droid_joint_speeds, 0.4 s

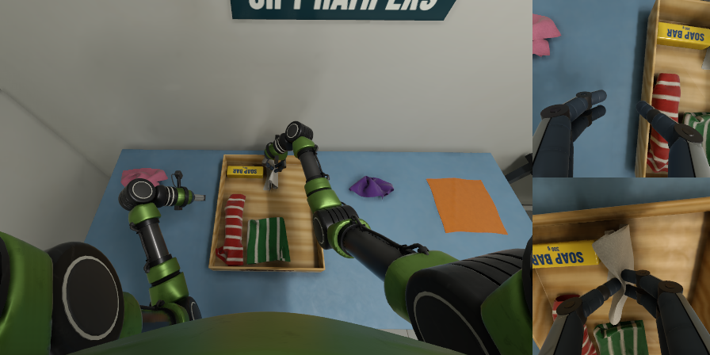R joints -11 26 66 42 -84 100, 612 -33 113, 0 5 -100, 0 -100 -5, 0, tips 0 -9 143, 12 8 145, -12 8 145. L joints 25 -11 119 47 -104 71, 441 276 173, 37 -2 -93, -1 -100 2, 40, tips 0 29 146, 12 -28 147, -12 -28 147. Torso joints 741. Base. Head 0 60. Camera 100 1 929, 49 0 -87, 0 -100 0

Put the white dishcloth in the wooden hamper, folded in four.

[0.07, -0.01, -0.07, 0.06, 0.01, -0.11, 1.00, 0.000, 0.000, 0.000, 0.000, 0.000, 0.000, 0.000, 0.000, 0.000, 0.00, 0.00, 0.00, 0.00, 0.00, 0.00, 0.69, 0.000, 0.000, 0.000, 0.000, 0.000, 0.000, 0.000, 0.000, 0.000, 0.000, 0.000, 0.000, 0.000, 0.00, 0.00]
